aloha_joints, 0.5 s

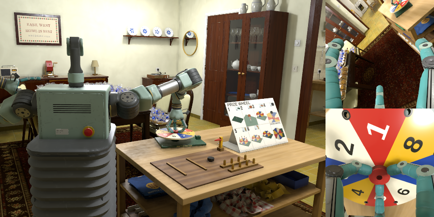R joints -51 120 25 90 -89 73 -7, 456 -502 70, 1 1 -100, -100 0 -1, 33, tips 0 -24 132, 20 11 132, -23 13 132. L joints 32 60 12 106 -93 102 -165, 437 310 317, 39 -85 -35, -92 -33 -21, 142, tips 0 82 147, 71 -41 147, -71 -41 147. Torso joints 317. Base. Camera -1226 -270 572, 97 -9 -20, -8 -100 2
[0.566, 1.039, 0.201, 1.848, -1.624, 1.774, -2.888, 1.00, 0.000, 0.082, 0.147, 0.071, -0.041, 0.147, -0.071, -0.041, 0.147, -0.886, 2.098, 0.443, 1.564, -1.559, 1.275, -0.118, 0.24, 0.000, -0.024, 0.132, 0.020, 0.011, 0.132, -0.023, 0.013, 0.132, 0.317, 0.000, 0.000, 0.000]

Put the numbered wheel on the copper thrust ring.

[0.566, 1.039, 0.202, 1.849, -1.624, 1.774, -2.888, 1.00, 0.000, 0.082, 0.147, 0.071, -0.041, 0.147, -0.071, -0.041, 0.147, -0.923, 2.098, 0.450, 1.560, -1.556, 1.238, -0.102, 0.13, 0.000, -0.016, 0.127, 0.007, 0.006, 0.125, -0.010, 0.005, 0.126, 0.317, 0.000, 0.000, 0.000]
